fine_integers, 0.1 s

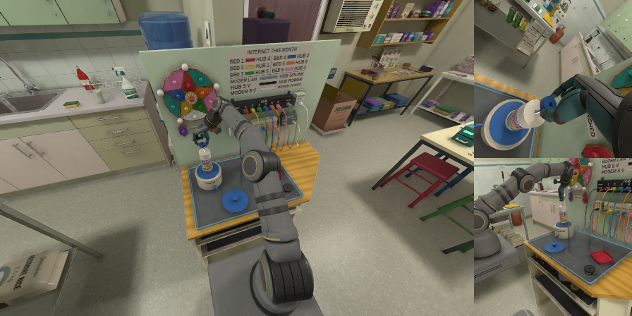R 628 108 291, 0 0 -100, 39 92 0, 14, tips 13 22 104, 13 61 105, 6 37 53. Base. Head -18 44. Camera 19 134 765, 68 -22 -69, -31 -95 0
62750,10843,29137,6320,30724,8,1433,1334,2220,10429,1305,6087,10529,554,3740,5317,0,0,0,-3147,7679

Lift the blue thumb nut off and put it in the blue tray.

61061,11774,29580,7654,30420,-5,3,1588,3540,10129,1451,4982,10304,556,3747,5316,-3,4,0,-3127,7682
